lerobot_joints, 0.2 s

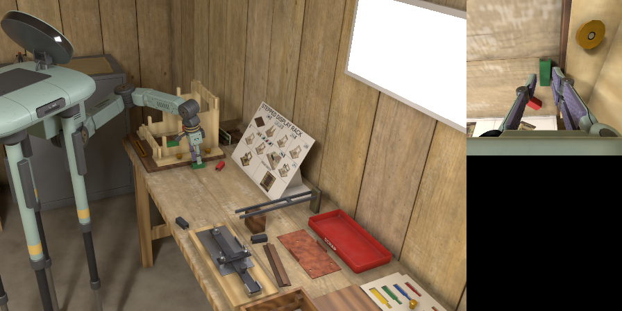R joints -5 98 84 106 88 89 120, 569 -391 48, 11 -11 -99, 68 74 0, 28. Torso joints 610. Base. Camera -982 -1281 1051, 80 37 -48, 44 -90 4
{"j1.pos": -4.5, "j2.pos": 97.9, "j3.pos": 83.7, "j4.pos": 106.2, "j5.pos": 88.4, "j6.pos": 89.2, "j7.pos": 120.3, "grip.pos": 24, "t1.pos": 609.6, "forward.pos": 0.0, "left.pos": 0.0, "turn_left.pos": 0.0}

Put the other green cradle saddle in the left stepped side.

{"j1.pos": -4.7, "j2.pos": 96.9, "j3.pos": 85.1, "j4.pos": 106.7, "j5.pos": 89.8, "j6.pos": 88.1, "j7.pos": 120.1, "grip.pos": 24, "t1.pos": 609.6, "forward.pos": 0.0, "left.pos": -0.1, "turn_left.pos": 0.0}
